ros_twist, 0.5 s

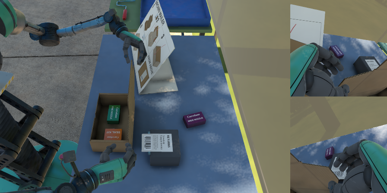R 596 -116 201, -7 90 -43, 99 10 5, 28, tips 15 25 124, 21 68 125, 4 68 126, -13 69 122, -28 71 109. L 545 286 208, 14 -85 -50, -99 -16 0, 28, tips 15 -25 125, 21 -68 126, 4 -68 125, -12 -69 122, -28 -71 109. Base. Camera 746 -467 876, -13 64 -76, 98 20 0

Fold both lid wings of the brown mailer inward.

right_twist: {linear: {x: 0.021, y: 0.028, z: 0.007}, angular: {x: -0.11, y: 0.08, z: 0.14}}
right_gripper: {position: 0.028}
right_thumb: {thumb_x: 0.000, thumb_y: 0.000, thumb_z: 0.000}
right_index: {index_x: 0.000, index_y: 0.000, index_z: 0.000}
right_middle: {middle_x: 0.000, middle_y: 0.000, middle_z: 0.000}
right_ring: {ring_x: 0.000, ring_y: 0.000, ring_z: 0.000}
right_little: {little_x: 0.000, little_y: 0.000, little_z: 0.000}
left_twist: {linear: {x: 0.000, y: 0.000, z: 0.000}, angular: {x: 0.00, y: 0.00, z: 0.00}}
left_gripper: {position: 0.028}
left_thumb: {thumb_x: 0.000, thumb_y: 0.000, thumb_z: 0.000}
left_index: {index_x: 0.000, index_y: 0.000, index_z: 0.000}
left_middle: {middle_x: 0.000, middle_y: 0.000, middle_z: 0.000}
left_ring: {ring_x: 0.000, ring_y: 0.000, ring_z: 0.000}
left_little: {little_x: 0.000, little_y: 0.000, little_z: 0.000}
cmd_vel: {linear: {x: 0.000, y: 0.000}, angular: {z: 0.000}}
